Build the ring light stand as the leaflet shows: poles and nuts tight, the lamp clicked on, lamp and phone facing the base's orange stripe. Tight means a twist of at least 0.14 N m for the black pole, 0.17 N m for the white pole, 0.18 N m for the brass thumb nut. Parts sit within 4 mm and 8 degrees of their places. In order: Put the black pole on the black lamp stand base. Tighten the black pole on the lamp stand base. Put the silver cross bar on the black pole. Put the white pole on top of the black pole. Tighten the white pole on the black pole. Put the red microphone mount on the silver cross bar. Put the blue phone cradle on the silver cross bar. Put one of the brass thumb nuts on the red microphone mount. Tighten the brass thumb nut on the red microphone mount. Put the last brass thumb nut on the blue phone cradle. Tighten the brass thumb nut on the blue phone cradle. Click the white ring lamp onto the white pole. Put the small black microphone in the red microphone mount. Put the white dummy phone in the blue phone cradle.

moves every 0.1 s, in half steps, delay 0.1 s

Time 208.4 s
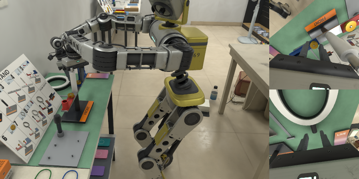C531 R410655538525597498508500600040e457581571 L432633487500600499423500436025e474576428

L500500500500606500500e499502502
L500500500500610500500
L500500500500608500500
L500500500500608500500
L500500500500608500500e500498500
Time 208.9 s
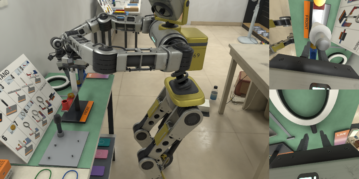C531 R410656538525597498508500600040e457582571 L432633487500600500404500530025e474577428

L500500500500602500500
L500500500500564500500
L500500500500516500508
L500500500500458500500
L500500500500412500500
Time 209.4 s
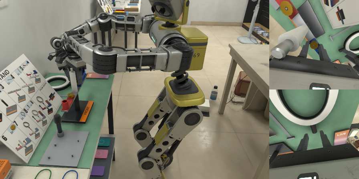C531 R410655538525597498508500600040e457582571 L432633487500600500433500574033e474578428

L500500500500394500500e501496498
L500500500500392500500
L500500500500392500500e500488503
L500500500500392500500
L500500500500392500500
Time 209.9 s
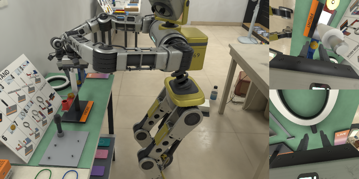C531 R410656538525597498508500600040e457582571 L432633487500600500401500484033e474577428

L500500500500398500500
L500500500500436500500
L500500500500484500489
L500500500500542500500e500498500
L500500500500588500500
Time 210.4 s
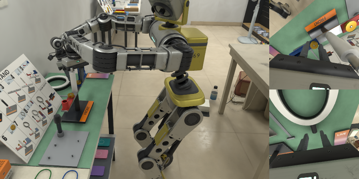C531 R410655538525597498508500600040e457582571 L432633487500600500423500436025e474576428

L500500500500606500500
L500500500500608500500e499500502
L500500500500608500500
L500500500500610500500
L500500500500610500500
